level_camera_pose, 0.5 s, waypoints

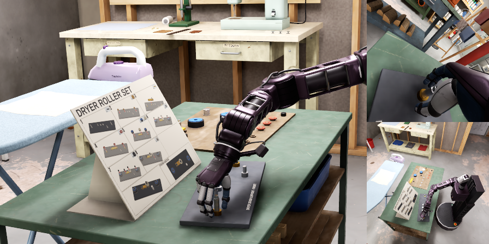R 51 578 1311, 0 100 0, -71 0 -70, 39, tips 12 13 105, 20 65 106, 6 65 105, -9 34 54, -18 33 49. Base. Camera 609, -1 27 96, 100 5 0
R513645578500600500429500430039t500500500i500500500m500500500r500500500l500500500 B500500500

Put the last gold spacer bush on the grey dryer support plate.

R513629589500600500423500436039r500500502l501500501
